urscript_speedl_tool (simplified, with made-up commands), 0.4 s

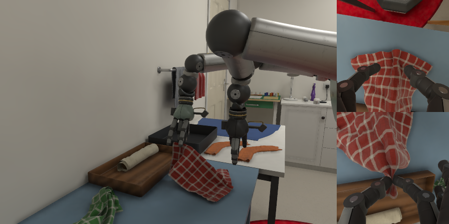R 53 290 882, -10 97 -24, -40 -26 -88, 0, tips 0 -10 145, 23 77 145, 0 6 148, -23 78 145. L 242 320 800, 2 100 4, -37 5 -93, 37, tips 0 27 146, 23 -100 132, 0 -28 147, -23 -97 134. Camera 448, 0 19 98, 100 0 0

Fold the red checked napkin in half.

right: speedl(in_tool([0.002, -0.002, 0.010, 0.00, 0.00, 0.00]), a=5)
right: rq_move(255)
right: set_thumb([0.000, 0.000, 0.000])
right: set_index([0.000, 0.000, 0.000])
right: set_middle([0.000, 0.000, 0.000])
right: set_ring([0.000, 0.000, 0.000])
left: speedl(in_tool([-0.050, -0.004, 0.128, -0.10, -0.01, -0.12]), a=5)
left: rq_move(146)
left: set_thumb([0.000, 0.000, 0.000])
left: set_index([0.000, 0.000, 0.000])
left: set_middle([0.000, 0.000, 0.000])
left: set_ring([0.000, -0.007, -0.007])
